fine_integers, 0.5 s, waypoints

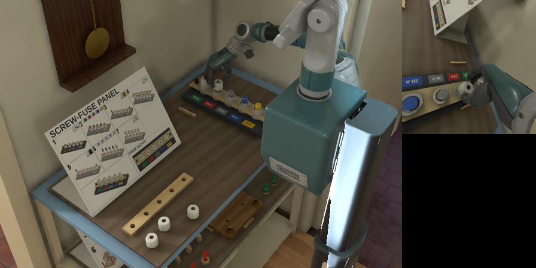R 594 -377 105, -1 0 -100, 65 76 0, 27, tips 15 27 124, 24 69 125, 6 68 125, -10 43 55, -22 42 51. Base. Camera -354 931 1309, 46 -58 -67, -79 -62 0
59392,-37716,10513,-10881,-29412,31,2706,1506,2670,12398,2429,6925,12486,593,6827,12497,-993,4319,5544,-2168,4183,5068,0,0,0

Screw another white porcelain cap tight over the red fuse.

59320,-37668,10272,-19801,-24422,-40,1291,1692,4403,11916,2217,5805,12234,551,6081,12178,-1007,4349,5526,-2114,4133,5148,-9,-53,-2
